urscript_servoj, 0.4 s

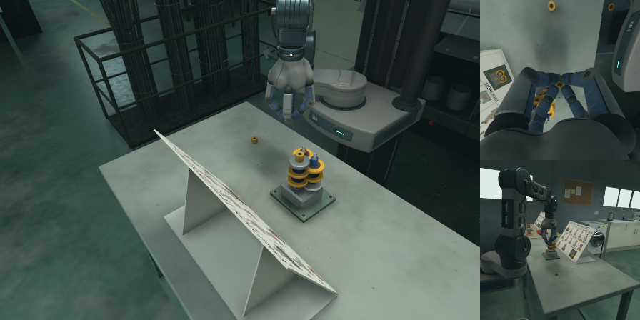R joints 58 -100 -2 111 -1 71 -88, 378 68 1029, 0 0 -100, -65 76 0, 14, tips 0 -16 156, 16 0 156, 0 16 156, -17 0 156. Torso joints 574. Base. Camera 894 598 1503, -41 -64 -65, -80 59 -6
servoj([1.0116, -1.7441, -0.0286, 1.9303, -0.0107, 1.2403, -1.5377])
rq_move(233)
set_thumb([0.000, -0.016, 0.156])
set_index([0.016, 0.000, 0.156])
set_middle([0.000, 0.016, 0.156])
set_ring([-0.017, 0.000, 0.156])
set_torso([0.574])
set_base([0.000, 0.000, 0.0000])

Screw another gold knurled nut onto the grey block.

servoj([0.8505, -1.6507, 0.0583, 1.7721, -0.0178, 1.3078, -1.9786])
rq_move(255)
set_thumb([0.000, 0.000, 0.147])
set_index([-0.010, 0.000, 0.139])
set_middle([0.000, -0.008, 0.141])
set_ring([0.008, 0.000, 0.140])
set_base([0.000, 0.000, -0.0001])
